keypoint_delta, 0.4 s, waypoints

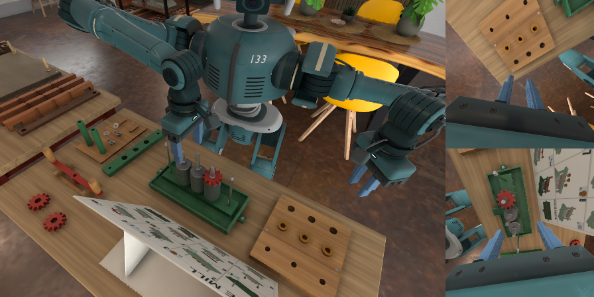R -66 435 420, 0 100 -1, -51 -1 -86, 70. L 338 446 329, -1 100 -1, -22 1 98, 27. Base. Camera 1475, 3 72 70, 100 -5 0

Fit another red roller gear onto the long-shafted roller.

R343542485497500503502501500 L500500500 B500500500
